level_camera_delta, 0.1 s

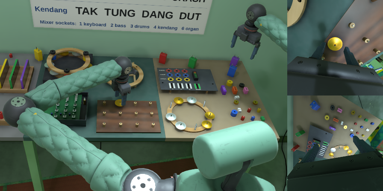R 582 885 1357, 0 100 0, 66 0 -75, 110. L -7 1121 1197, 0 100 0, 50 0 -87, 60. Base. Camera 1166, 7 67 74, 100 -10 0

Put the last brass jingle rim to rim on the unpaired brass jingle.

R500500500 L500503501 B500500500
